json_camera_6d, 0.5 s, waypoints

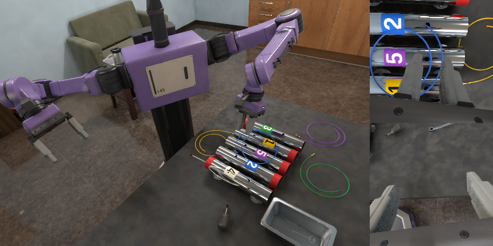R -333 69 648, 66 74 9, -58 59 -56, 94. L 218 21 821, -6 85 52, -63 -44 64, 26. Base. Camera 737, -13 -75 -65
{"right": {"position": [-0.333, 0.069, 0.648], "rotation": [0.474, -0.318, -0.821, -0.581, 0.588, -0.563], "gripper": 0.094}, "left": {"position": [0.218, 0.021, 0.821], "rotation": [-0.772, 0.287, -0.567, -0.632, -0.436, 0.640], "gripper": 0.026}, "base": [0.000, 0.000, 0.000]}

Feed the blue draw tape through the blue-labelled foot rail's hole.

{"right": {"position": [-0.333, 0.068, 0.648], "rotation": [0.474, -0.318, -0.821, -0.581, 0.588, -0.563], "gripper": 0.094}, "left": {"position": [0.248, 0.016, 0.869], "rotation": [-0.975, 0.041, -0.218, -0.195, -0.625, 0.756], "gripper": 0.026}, "base": [0.000, 0.000, 0.000]}
